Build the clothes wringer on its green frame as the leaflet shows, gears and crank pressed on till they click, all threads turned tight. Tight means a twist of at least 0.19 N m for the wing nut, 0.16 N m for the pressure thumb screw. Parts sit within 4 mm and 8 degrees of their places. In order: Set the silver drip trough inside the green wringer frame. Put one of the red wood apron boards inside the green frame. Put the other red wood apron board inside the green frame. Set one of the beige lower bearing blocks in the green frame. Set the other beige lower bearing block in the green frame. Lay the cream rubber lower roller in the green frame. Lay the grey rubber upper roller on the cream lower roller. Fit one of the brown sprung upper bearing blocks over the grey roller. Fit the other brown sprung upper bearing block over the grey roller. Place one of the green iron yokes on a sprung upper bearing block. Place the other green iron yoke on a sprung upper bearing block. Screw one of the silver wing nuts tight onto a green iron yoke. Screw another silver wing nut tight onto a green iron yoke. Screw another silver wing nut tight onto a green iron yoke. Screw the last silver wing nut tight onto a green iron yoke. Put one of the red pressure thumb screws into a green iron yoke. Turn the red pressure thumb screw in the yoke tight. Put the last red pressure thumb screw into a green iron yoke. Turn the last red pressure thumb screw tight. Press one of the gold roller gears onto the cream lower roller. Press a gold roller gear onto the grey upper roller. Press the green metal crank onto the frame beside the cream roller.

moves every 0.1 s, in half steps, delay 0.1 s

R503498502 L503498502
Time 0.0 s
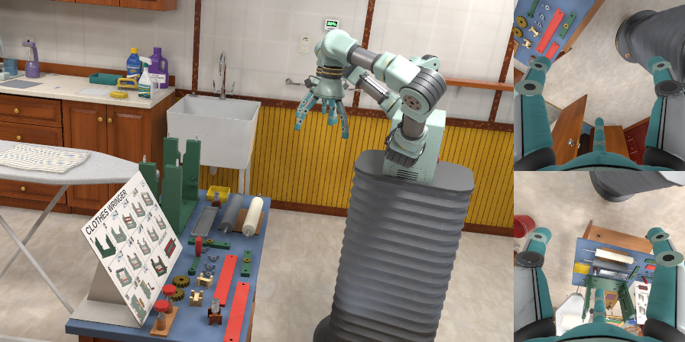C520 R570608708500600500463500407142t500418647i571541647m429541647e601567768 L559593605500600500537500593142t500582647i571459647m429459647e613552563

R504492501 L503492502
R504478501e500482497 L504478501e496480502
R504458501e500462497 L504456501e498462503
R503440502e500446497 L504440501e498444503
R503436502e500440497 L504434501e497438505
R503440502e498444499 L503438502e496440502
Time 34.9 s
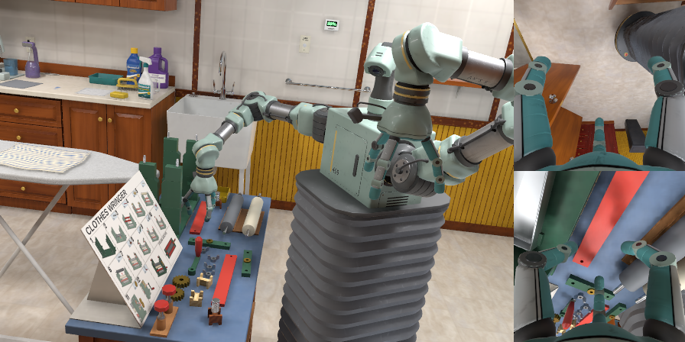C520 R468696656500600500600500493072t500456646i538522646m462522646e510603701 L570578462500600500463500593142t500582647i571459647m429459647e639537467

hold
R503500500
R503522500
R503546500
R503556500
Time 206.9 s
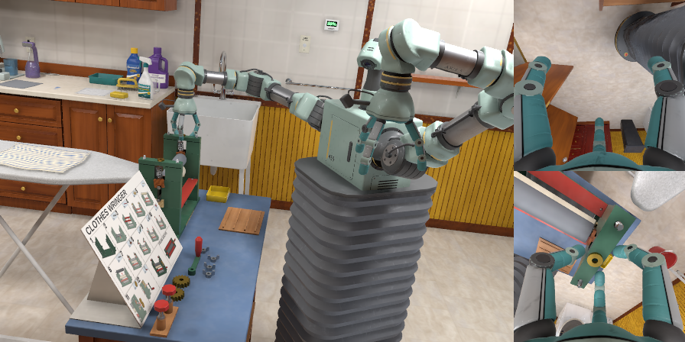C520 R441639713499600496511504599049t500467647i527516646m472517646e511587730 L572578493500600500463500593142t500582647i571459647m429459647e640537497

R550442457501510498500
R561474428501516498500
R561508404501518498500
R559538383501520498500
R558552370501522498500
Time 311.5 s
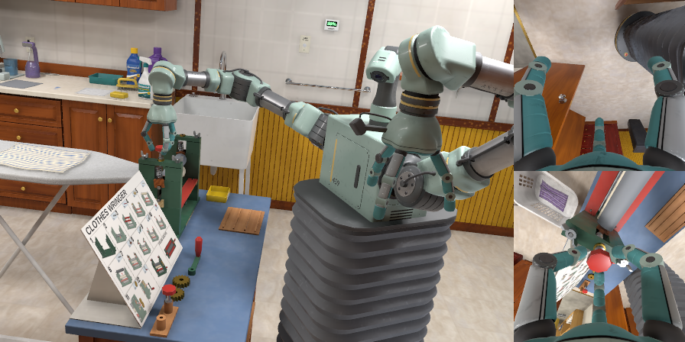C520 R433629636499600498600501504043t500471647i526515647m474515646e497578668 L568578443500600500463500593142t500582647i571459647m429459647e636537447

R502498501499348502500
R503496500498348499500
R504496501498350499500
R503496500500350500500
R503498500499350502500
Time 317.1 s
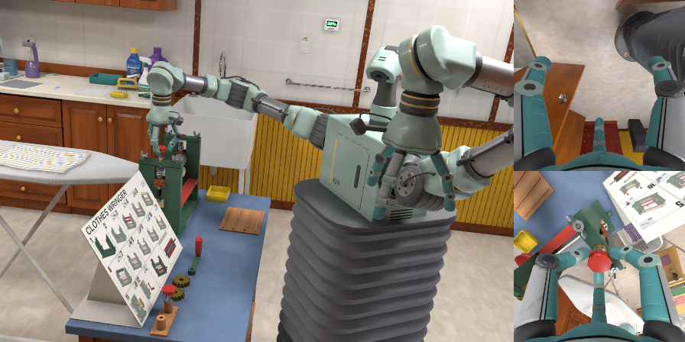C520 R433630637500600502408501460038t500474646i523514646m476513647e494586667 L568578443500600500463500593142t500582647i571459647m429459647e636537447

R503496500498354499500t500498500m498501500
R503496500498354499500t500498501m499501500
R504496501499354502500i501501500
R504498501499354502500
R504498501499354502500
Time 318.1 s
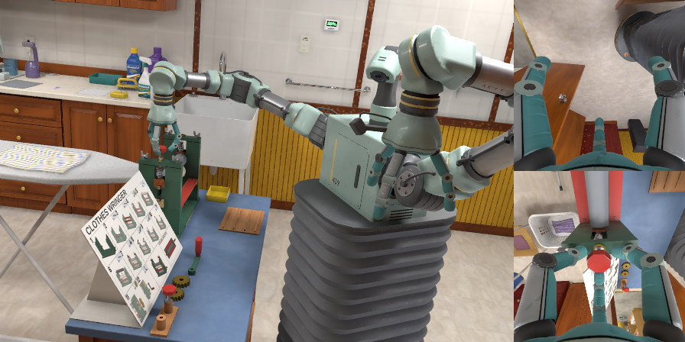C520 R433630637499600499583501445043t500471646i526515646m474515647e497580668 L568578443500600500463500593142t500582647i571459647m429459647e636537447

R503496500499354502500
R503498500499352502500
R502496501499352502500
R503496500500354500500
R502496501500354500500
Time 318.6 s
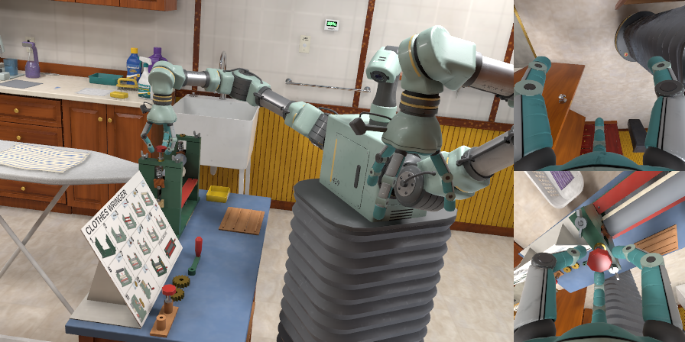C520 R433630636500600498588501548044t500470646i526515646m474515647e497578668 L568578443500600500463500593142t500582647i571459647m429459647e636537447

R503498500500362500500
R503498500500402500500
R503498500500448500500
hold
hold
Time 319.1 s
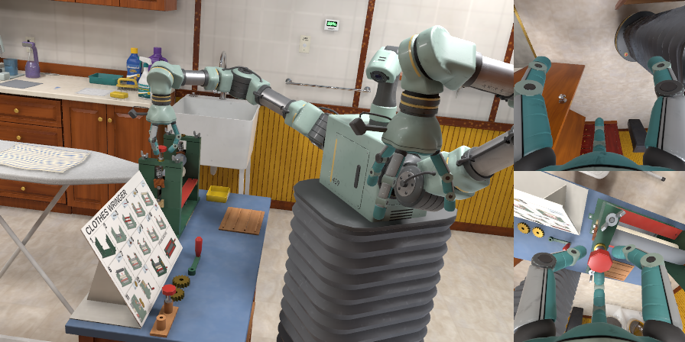C520 R433630636502600499532501595044t500470646i526515646m474515647e496576666 L568578443500600500463500593142t500582647i571459647m429459647e636537447

hold
R503496500500502500500t500504500i497498500m504498500
R503496500500506500500t500510500i492495500
R503496500500512500500t500505500m504498500
R504498501500526500500t500505500i501500500m504498500
R504498501500562500500t500499500m505497500
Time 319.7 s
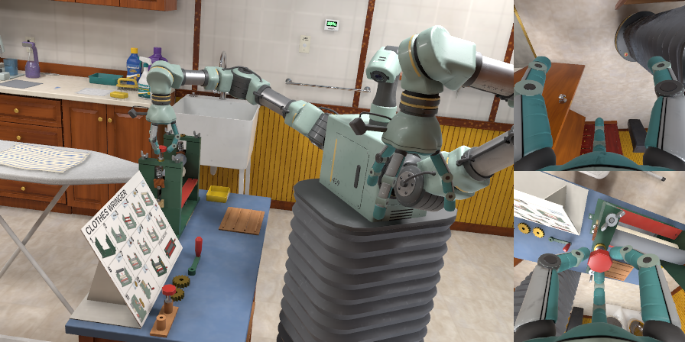C520 R433630636502600499534501594035t500476647i523513647m477513647e496576666 L568578443500600500463500593142t500582647i571459647m429459647e636537447

R504498501500600500500t500512495i484491492m514492493
R502498501500628500500t500522489i471484484m523486485
R502498501502638501500t500524488i469484482m525485484
R502498501502642501500i470484483m524486485e499508502
R504496501502642501500
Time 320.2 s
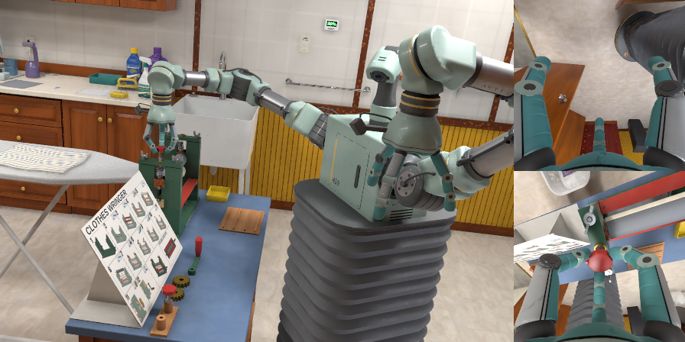C520 R433630636500600498586501551031t500477646i522512646m481511646e496578667 L568578443500600500463500593142t500582647i571459647m429459647e636537447

R504496501500642500500
R504496501500642500500
R504498501500642500500t500526487i468482480m528485482
R504498501500640500500t500529484i465480476m531483478
R506496499500640500500t500531482i463478472m534481474
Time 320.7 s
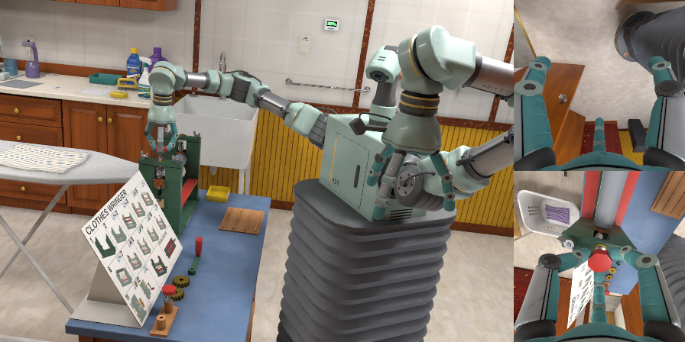C520 R432630636498600499588501452031t500477646i521512646m480511646e496580668 L568578443500600500463500593142t500582647i571459647m429459647e636537447

R506496499500642500500
R506496499500642500500i464478473
R506496499500642500500e495504494
R506496499500642500500
R507496497500634500500
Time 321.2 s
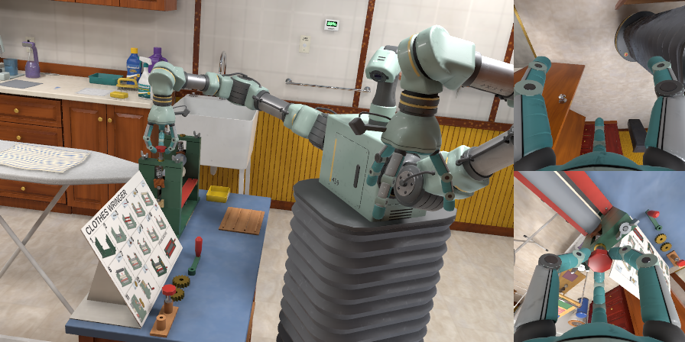C520 R432630637498600501504501400030t500477646i521512646m481511646e496583668 L567578443500600500463500593142t500582647i571459647m429459647e636537447

R507496497500596500500
R507496497500552500500i461482473m531478475
Ri459486473m528474475
Ri457488473m526471476
hold
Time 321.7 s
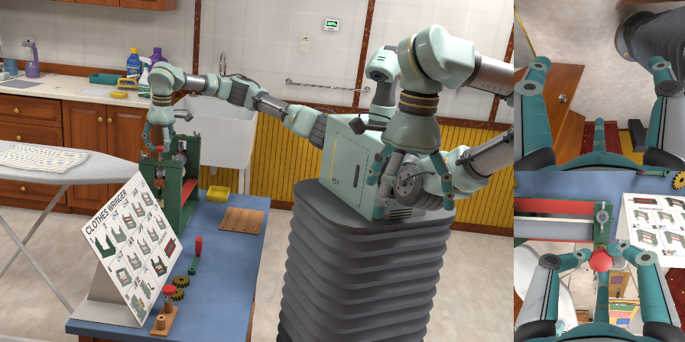C520 R432630637499600502444501417031t500478646i525506646m486517645e495583667 L567578443500600500463500593142t500582647i571459647m429459647e636537447

Rt501523488i465488480m523477482
Rt500508497i487497496m508491496
Rt500499500i501500500m499500500
Rt500498500i502501500m498501500
Rt500498500i503502500m498501500
Rt500497499i504502500m498501499
Rt500494500i502505500m494499500
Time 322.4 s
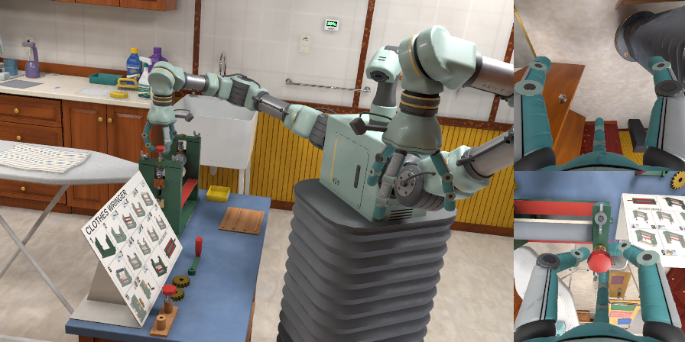C520 R433630637499600502444501417037t500475646i527507646m482519646e495584667 L568578443500600500463500593142t500582647i571459647m429459647e636537447

Ri500506500m492499500
Ri499506501m493497501
hold
R503494500i499503500
R507474497
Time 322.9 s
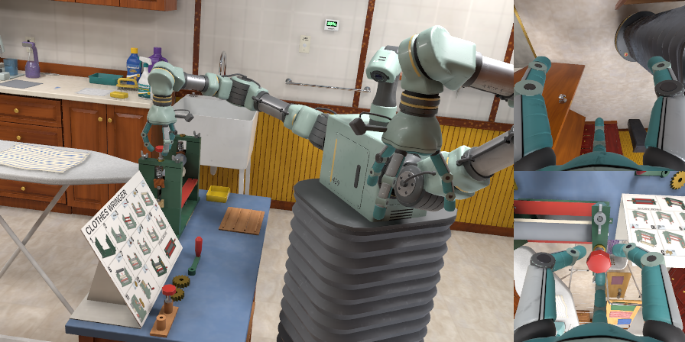C520 R433630636499600502444501417047t500469646i528514647m473517646e495584667 L568578443500600500463500593142t500582647i571459647m429459647e636537447

R510454493m500499500
R523450475
R535464451500498500500
R539500422
R535530400500496500500
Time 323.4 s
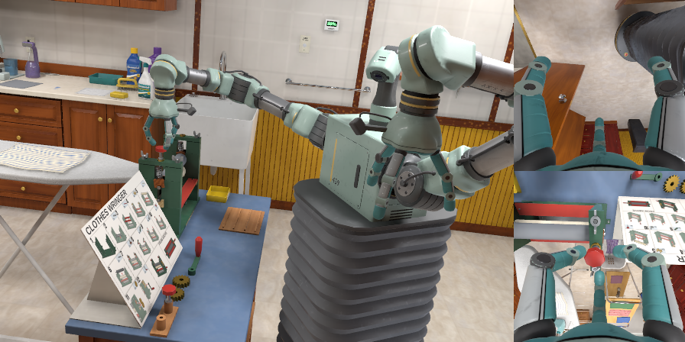C520 R436623633499600502444501417046t500469646i527516646m473516646e495580667 L568578443500600500463500593142t500582647i571459647m429459647e636537447

R530556382498496499500
R528564370498496499500
R530568364498496499500
R531568363498496499500
R533568364497496500500
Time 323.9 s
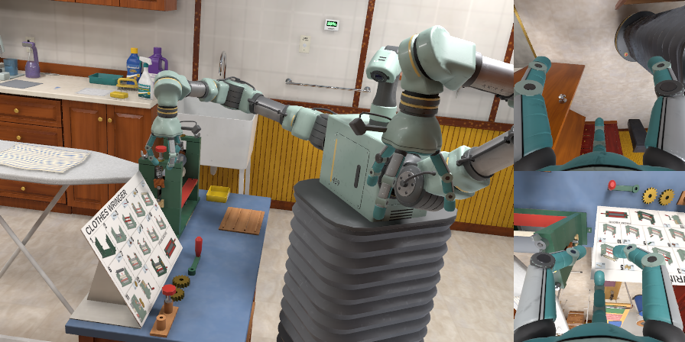C520 R442634608500600502446501416046t500469646i527516646m473516646e489586659 L568578443500600500463500593142t500582647i571459647m429459647e636537447

R533568364497496500500
R532568366497496500500
R530570364498496499500
R530570364498496499500e462542394
R530570364498496499500
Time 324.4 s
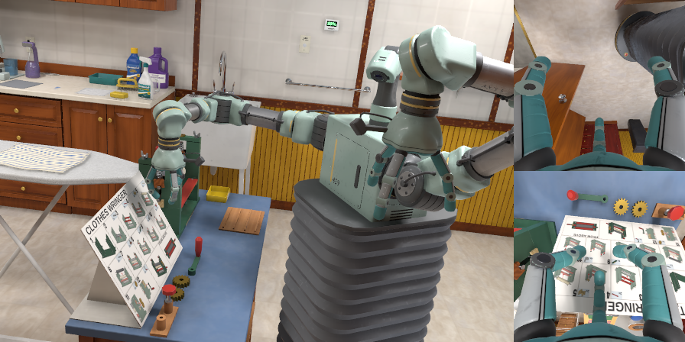C520 R448649579500600501449501414046t500469646i527516646m473516646e479595642 L568578443500600500463500593142t500582647i571459647m429459647e636537447

R532568366497494500500
R532568366
R531568367499496502500
R530568369499496502500
R528566375
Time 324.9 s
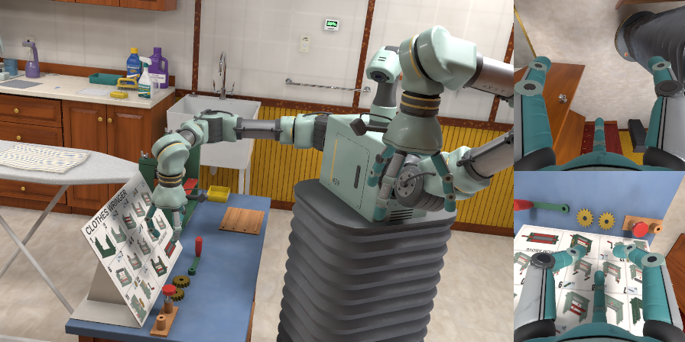C520 R454664550500600501451501413046t500469646i527516646m473516646e473605617 L568578442500600500463500593142t500582647i571459647m429459647e636537447

R526562388497496500500
R520558421
R511552457
R506534485
R503516500
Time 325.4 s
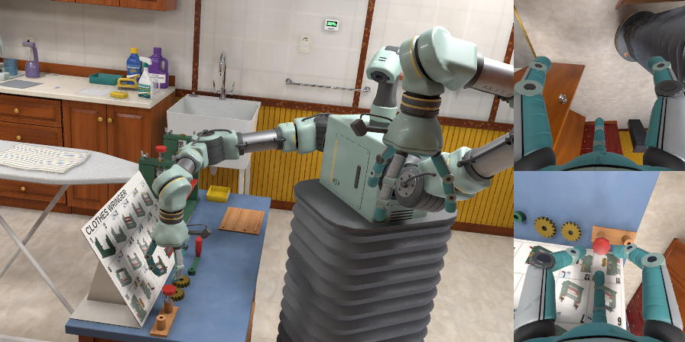C520 R459678528500600500454500411046t500469646i527516646m473516646e475614596 L568579442500600500463500593142t500582647i571459647m429459647e636537447

R500502503
R500498503500500500500
hold
hold
R498520503
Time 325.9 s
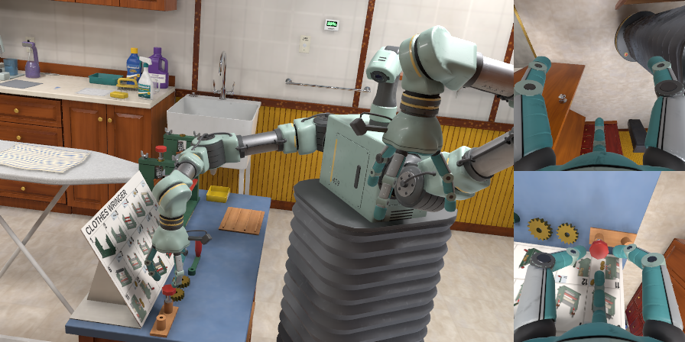C520 R459680527500600500454500411046t500469646i527516646m473516646e475616596 L568578442500600500463500593142t500582647i571459647m429459647e636537447

R497542505500502500500
R497556505
R500548503
R500530503
hold
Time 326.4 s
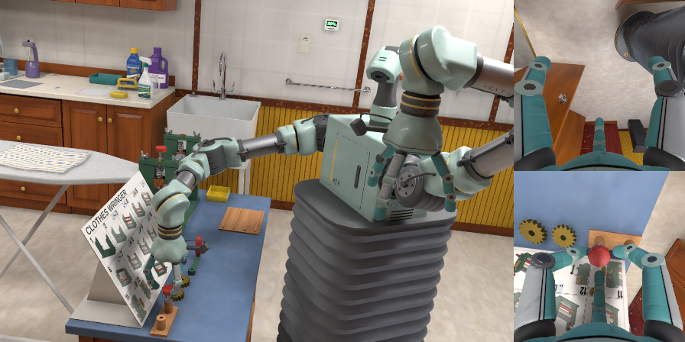C520 R458688527500600500453501412046t500469646i527516646m473516646e477620595 L568579442500600500463500593142t500582647i571459647m429459647e636537447

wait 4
R500498503
hold
hold
hold
Rt500507500i496498500m504498500
Rt500509500
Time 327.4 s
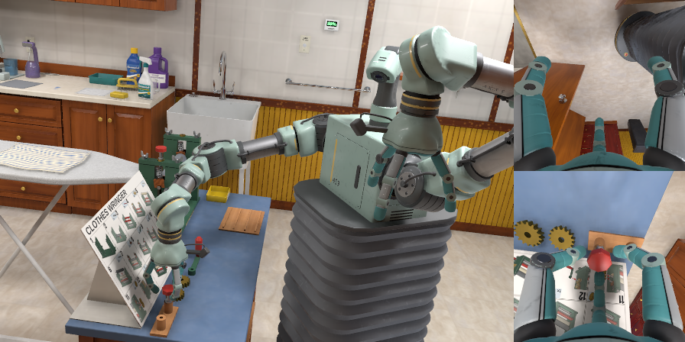C520 R458690527500600500453500412046t500469646i527516646m473516646e477622595 L568579442500600500463500593142t500582647i571459647m429459647e636537447

Rt500504500i496498500m504498500
Rt500503500i496498500m504498500
Ri496497500m504498500
Rt500499500i500499500m500499500
Rt500504498i494496497m506496497
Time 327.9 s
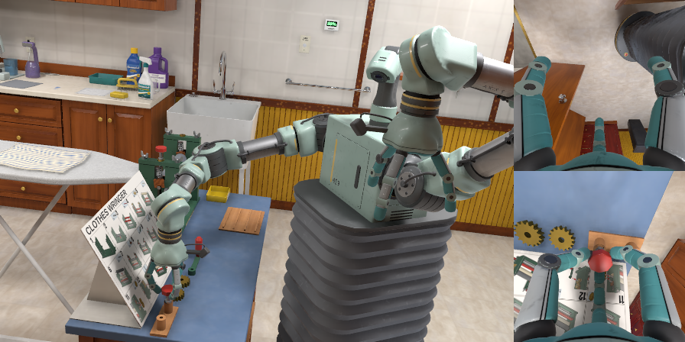C520 R458690527500600500453500412035t500476647i523513647m478513647e477622595 L568579442500600500463500593142t500582647i571459647m429459647e636537447

Rt500510496i487493494m512493494
Rt500513494i484491492m516492492
Rt500510496i487493495m513493495
R500484503t500508497i490495496m510495496
R500464503
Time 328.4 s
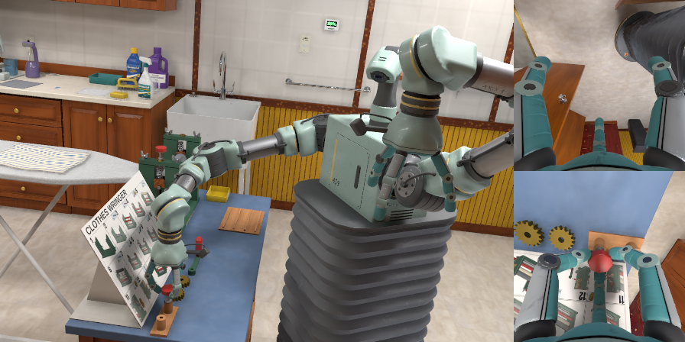C520 R458690527500600500453500412032t500477645i522512646m479512646e477622595 L568579442500600500463500593142t500582647i571459647m429459647e636537447

R500442507500498500500m510494496
R500434514500494500500
R498434538500480500500
R492436573500458500500
R489436608498438499500
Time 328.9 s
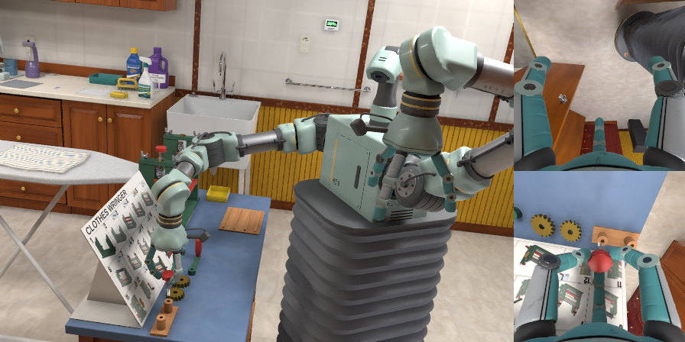C520 R457679530500600500459500409032t500477646i522513646m479512646e475615597 L568579442500600500463500593142t500582647i571459647m429459647e636537447

R485434634498422499500
R484432646498416499500i489494495m511494495
R485432649500412500500t500509496i487493494m513493494
R486432647500412500500t500511496i486492494m514492494
R488432644500414500500i485492493m515492493
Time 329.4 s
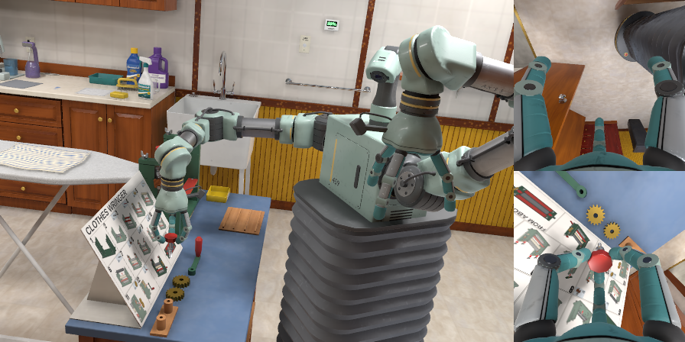C520 R454665559500600500515500401032t500477646i521512646m479512646e474603624 L568578443500600500463500593142t500582647i571459647m429459647e636537447

R489438630501422498500
R491450606503436500500
R493466571503456500500
R497482539500476500500
Rt500507497i490494496m510494496
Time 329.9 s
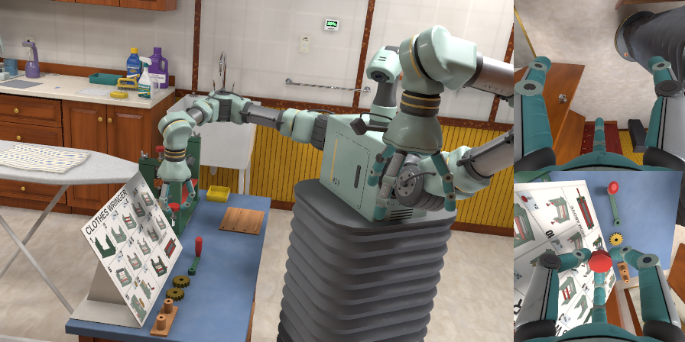C520 R452655582500600500559500420032t500477646i521513646m479512646e480592645 L568578443500600500463500593142t500582647i571459647m429459647e636537447

R500496503500498500500
hold
Rm510495496
B498496500
B493486500
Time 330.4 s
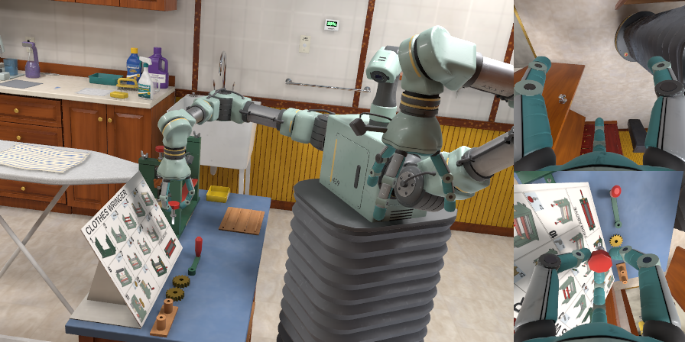C520 R452655583500600500561500421032t500477646i522512646m479512646e481592647 L568578442500600500463500593142t500582647i571459647m429459647e636537447

B485471500
B478458500
B475452499
B476454499
B481462499
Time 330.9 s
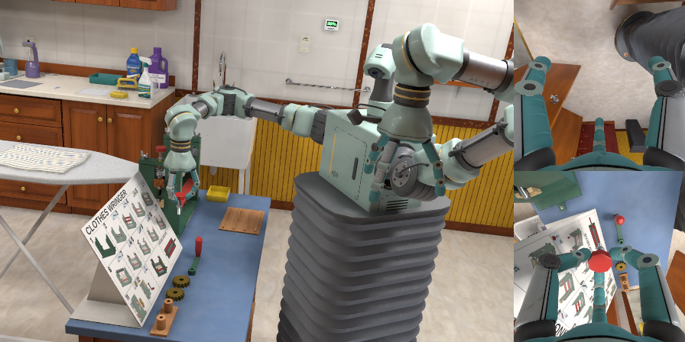C520 R454654604500600500561500421032t500477646i522512646m479512646e483592665 L570578463500600500463500593142t500582647i571459647m429459647e638537465

B488476500
hold
hold
hold
hold
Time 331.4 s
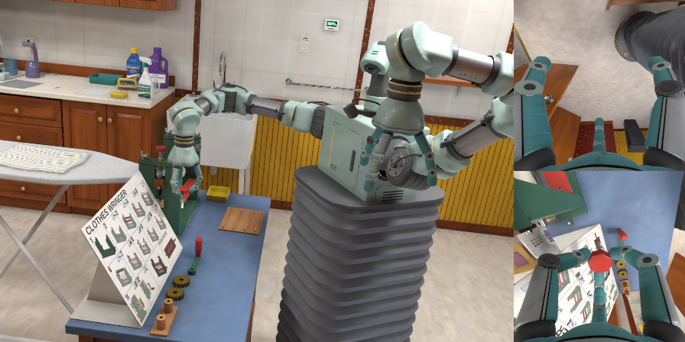C520 R454655611500600500561500421032t500477646i522512646m479512646e484592675 L570579470500600501463500593142t500582647i571459647m429459647e639538476

hold
hold
hold
hold
hold
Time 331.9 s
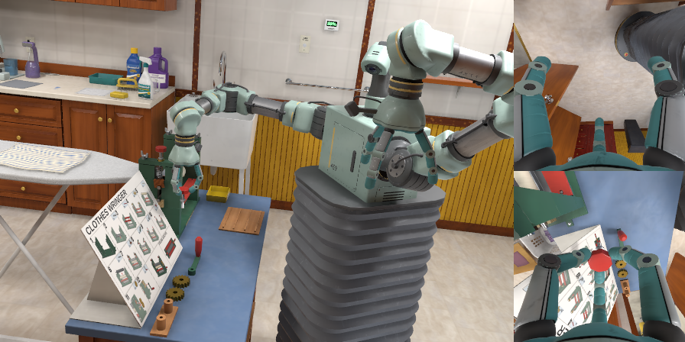C520 R455654613500600500561500421032t500477646i522512646m479513646e484592676 L571578473500600500464500593142t500582647i571459647m429459647e639537476

Ri490496496m510494496
hold
hold
R520476514500488500500
R536456526500472500500
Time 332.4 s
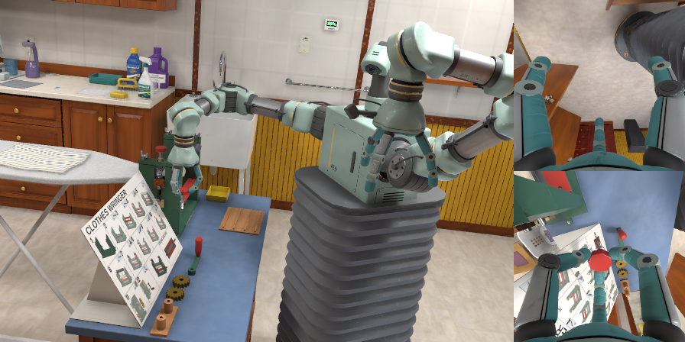C520 R455654612500600500561500421032t500477646i521512646m479512646e484592676 L571579471500600500464500593142t500582647i571459647m429459647e639537476

R550430543500452500500
R557416561500440500500
R551412576498430499500
R538418591498428499500t500508497i489495496m511493495
R518430606498426499500t500509496i487495495m513492494
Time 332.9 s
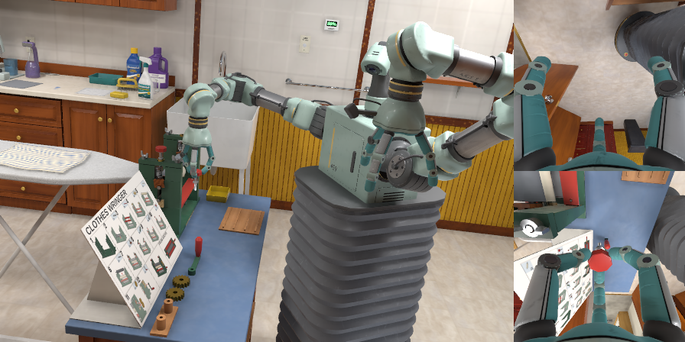C520 R465640623500600500586500450032t500477646i521512646m479512646e491584686 L571578471500600500464500593142t500582647i571459647m429459647e639537476

R498440619500426500500t500511496i486494494m514491493
R479452630500424500500i485493494m515491493
R465460639500424500500
R455466645502424501500
R453466648502424501500
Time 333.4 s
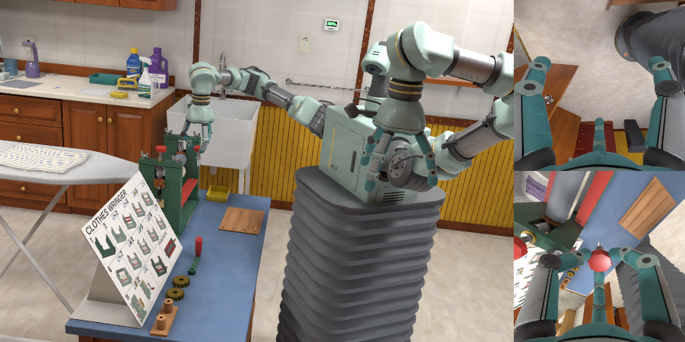C520 R462629649500600499600500502031t500478646i521512646m478512646e504581702 L570578472500600500464500593142t500582647i571459647m429459647e639537476

R452468647502424501500
R452468647502424501500
R452468647502424501500
R450466649502424501500e509476501
R450466649502424501500e500466490
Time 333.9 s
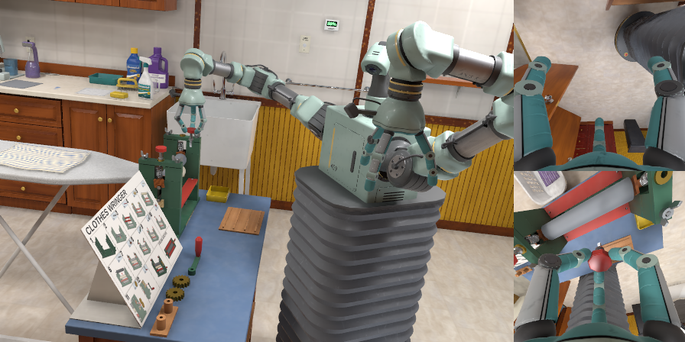C520 R451622681500600499584500554031t500478646i520512646m478512646e513581710 L570578472500600500464500593142t500582647i571459647m429459647e639537476

R453466646502426501500e488462479
R459472630503434502500e477472474
R466480606503444502500e472480470
R477500570503462502500e476494478
R488516538502478501500e482506487
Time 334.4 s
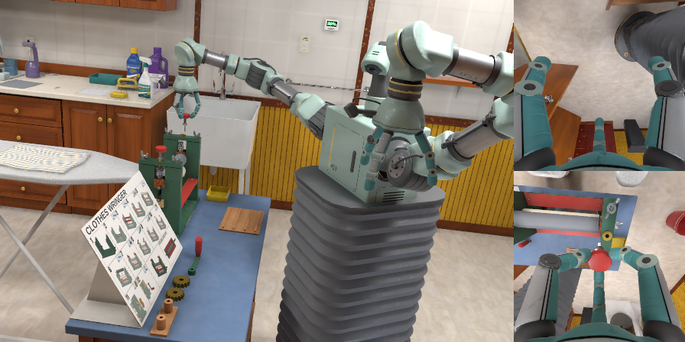C520 R442617709500600499550501587031t500478646i520512646m478512646e511575707 L570578472500600500464500593142t500582647i571459647m429459647e639537476

R497518515503490500500t500509496i489494495m514493494
R499510504t500507497i491495496m511495495
hold
hold
Ri490496496
hold
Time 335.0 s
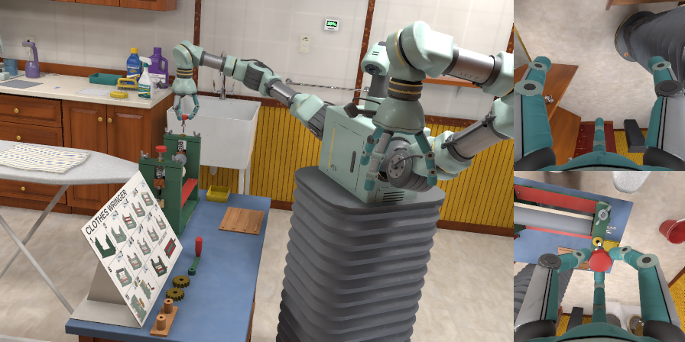C520 R441621712501600500544500590032t500477646i521512646m478513646e509576705 L570578472500600500464500593142t500582647i571459647m429459647e639537476

hold
R505496496
hold
R505496496
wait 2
R502498494502500501500
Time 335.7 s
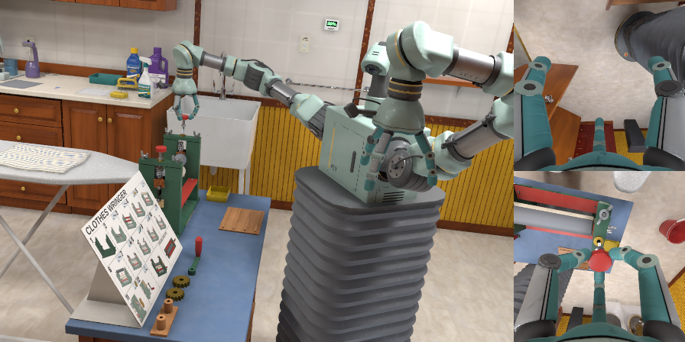C520 R441621712501600500544500590032t500478646i521513646m478513646e509576705 L570578472500600500464500593142t500582647i571459647m429459647e639537476

R500502493
R500506493
R502508497
R504508498
R504508498
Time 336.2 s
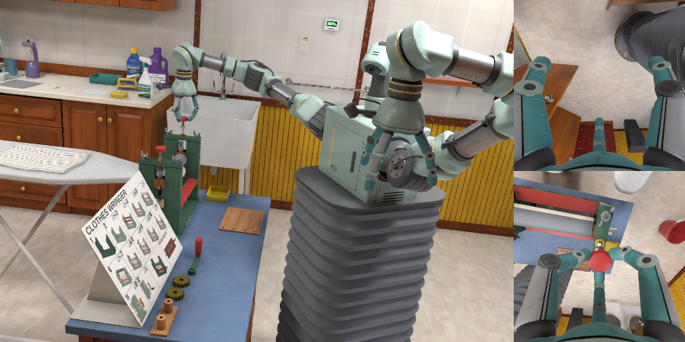C520 R440622711500600501544499590032t500478646i521513646m478513646e509577706 L570578472500600500464500593142t500582647i571459647m429459647e639537476

R503506500
hold
R503498500
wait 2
R504506498
R504516498
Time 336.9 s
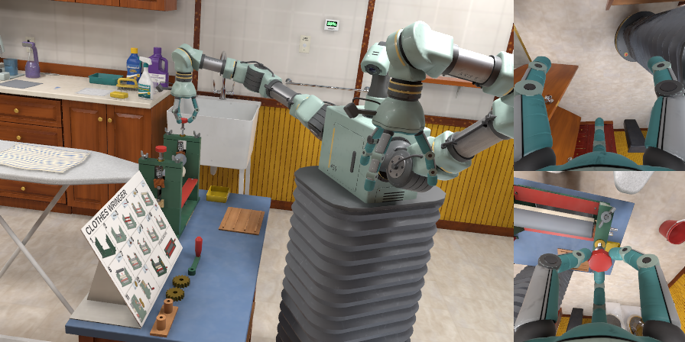C520 R440624711500600501544499590032t500478646i521513646m478513646e509578706 L570578472500600500464500593142t500582647i571459647m429459647e639537476

R503524500
R503524500
R503516500
hold
Rm512493495
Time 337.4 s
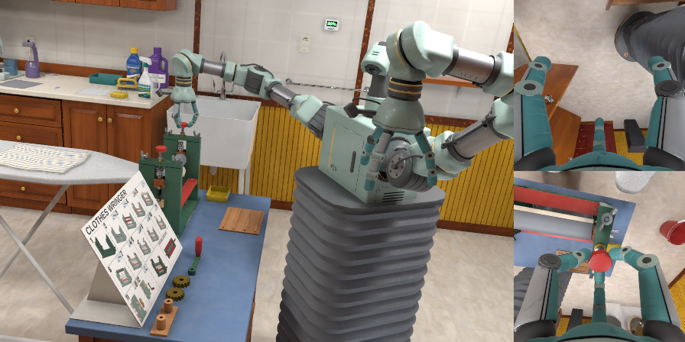C520 R440628711500600501544499590032t500478645i521513646m478513646e510580707 L570578472500600500464500593142t500582647i571459647m429459647e639537476

Rt499509497i487494495m513492495
Rt499510496i486492494m515491494
R503500500500502500500t499513494i482490491m518489491
R503500500500516500500t499517491i476487486m524485486
R503500500500538500500t499518491i475487486m525485485
R503500500500576500500
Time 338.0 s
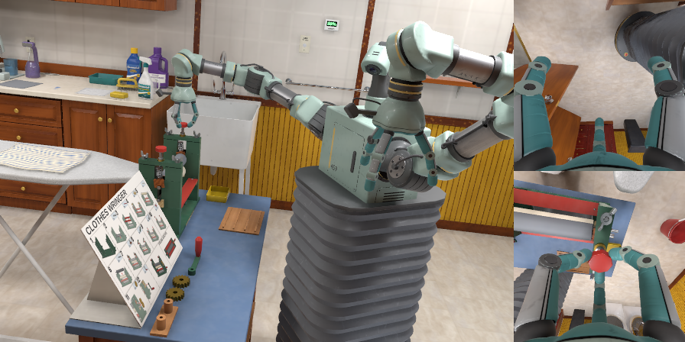C520 R440628711500600501548499588031t500479645i521513645m479513645e510580707 L570578472500600500464500593142t500582647i571459647m429459647e638537476

R502500501500610500500
R503500502500632500500
R503500502500642500500
R503500502500644500500
R505500503500644500500
